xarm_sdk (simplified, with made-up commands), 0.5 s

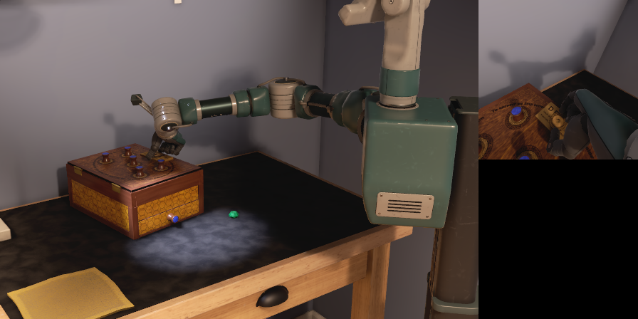R 681 -423 144, 46 -14 -88, -25 -97 2, 19, tips 17 23 107, 17 69 108, 6 44 69, -10 41 61, -21 40 55. Camera 148 1267 759, 16 -93 -34, -99 -17 0
arm.set_servo_cartesian([681.1, -422.9, 143.5, 178.8, -28.4, -14.2])
arm.set_gripper_position(166)
arm.move_thumb(17.3, 22.7, 106.6)
arm.move_index(16.9, 69.2, 108.0)
arm.move_middle(6.3, 43.6, 68.5)
arm.move_ring(-9.8, 40.7, 60.8)
arm.move_little(-21.2, 40.3, 54.8)

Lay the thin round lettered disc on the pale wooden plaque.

arm.set_servo_cartesian([681.7, -423.0, 143.8, 178.9, -28.3, -14.2])
arm.set_gripper_position(187)
arm.move_thumb(17.0, 20.8, 106.9)
arm.move_index(17.1, 71.3, 108.1)
arm.move_middle(6.3, 43.6, 68.9)
arm.move_ring(-9.9, 40.4, 61.1)
arm.move_little(-20.8, 40.3, 54.6)
